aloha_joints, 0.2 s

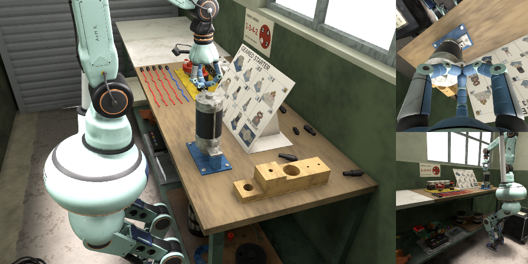R joints -4 -18 130 -2 57 -26, 266 12 1034, 2 -1 -100, 87 50 2, 4, tips 0 -10 132, 9 5 132, -9 5 132. Torso joints 216. Base. Camera -69 -933 1509, 26 79 -55, 95 -31 0
[-0.061, -0.321, 2.273, -0.030, 0.990, -0.446, 0.03, 0.000, -0.010, 0.132, 0.009, 0.005, 0.132, -0.009, 0.005, 0.132, 0.216, 0.000, 0.000, 0.000]

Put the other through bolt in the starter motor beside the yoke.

[-0.061, -0.316, 2.279, -0.030, 0.980, -0.446, 0.05, 0.000, 0.006, 0.119, -0.012, -0.007, 0.111, 0.013, -0.007, 0.110, 0.216, 0.000, 0.000, 0.000]
